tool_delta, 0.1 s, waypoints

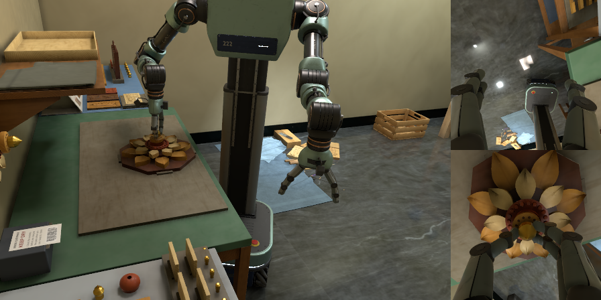R -239 603 1266, -1 100 0, 2 0 100, 19, tips 0 -18 145, 12 19 146, -12 17 146. L 265 559 823, 0 100 0, -99 0 13, 126, tips 0 75 145, 12 -74 147, -12 -74 147. Base. Camera 720, 2 47 88, 100 -5 0

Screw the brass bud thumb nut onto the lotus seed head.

R500500500500500508486t500517493i500487495m500488496 L500499500500500500500 B500500500
